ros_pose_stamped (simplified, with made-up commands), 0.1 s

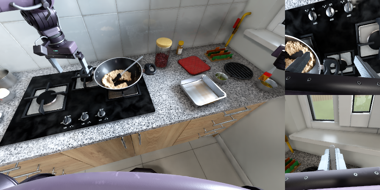R 665 -680 238, 64 -73 -23, -75 -66 0, 12. L 514 328 213, 0 0 -100, 0 100 0, 110. Base. Camera 131 2 544, 62 3 -79, 5 -100 0
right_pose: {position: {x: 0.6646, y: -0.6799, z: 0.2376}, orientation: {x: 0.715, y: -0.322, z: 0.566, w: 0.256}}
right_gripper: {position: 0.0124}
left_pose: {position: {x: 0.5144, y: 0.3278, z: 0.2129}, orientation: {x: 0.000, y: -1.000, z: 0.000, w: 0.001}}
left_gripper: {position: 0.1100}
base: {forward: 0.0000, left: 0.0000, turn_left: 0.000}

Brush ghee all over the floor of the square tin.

right_pose: {position: {x: 0.6698, y: -0.6142, z: 0.2358}, orientation: {x: 0.746, y: -0.241, z: 0.592, w: 0.190}}
right_gripper: {position: 0.0000}
left_pose: {position: {x: 0.5148, y: 0.3277, z: 0.2128}, orientation: {x: 0.000, y: -1.000, z: 0.000, w: 0.001}}
